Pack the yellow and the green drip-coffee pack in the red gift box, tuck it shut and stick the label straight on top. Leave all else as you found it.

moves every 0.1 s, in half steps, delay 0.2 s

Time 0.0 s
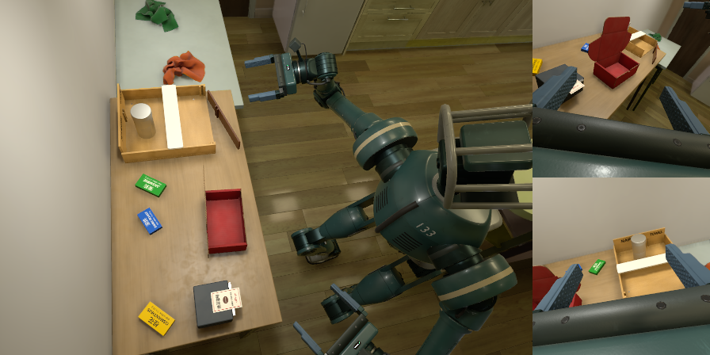C561 R513672418405528489487495599110e589720459 L557694275436522573574494567110e634744233

hold
B502498500
B506493499
B512486498
B517480496
B522474496
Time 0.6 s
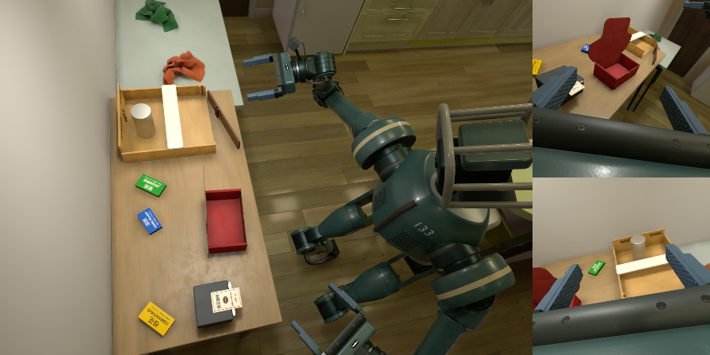C561 R511672419404528489487495599110e588720460 L555694277436522574574494567110e632744234

B526470495
B529467495
B530465494
B530465494
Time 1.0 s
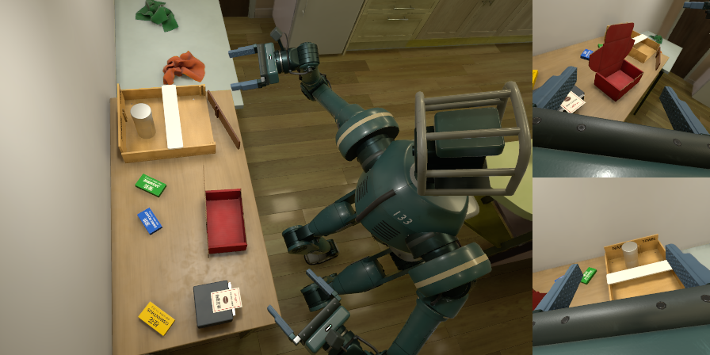C561 R499672428404528491489495599110e578720467 L540694285437522574575494566110e619744241

B529466494
B526469495
B523473496
B519478497
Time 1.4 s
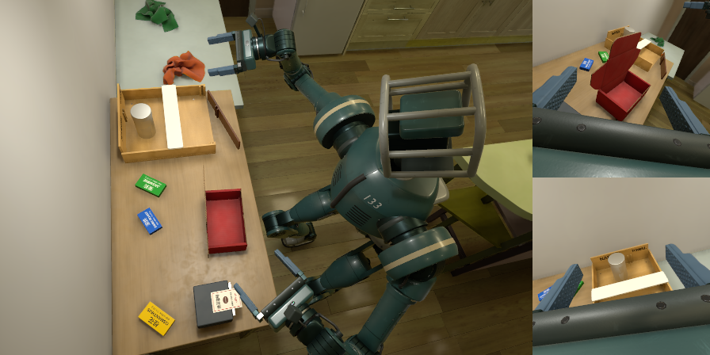C561 R483672440404528492490495599110e562720477 L522694296438522576576494564110e600744250

B514484497
B508491498
hold
hold
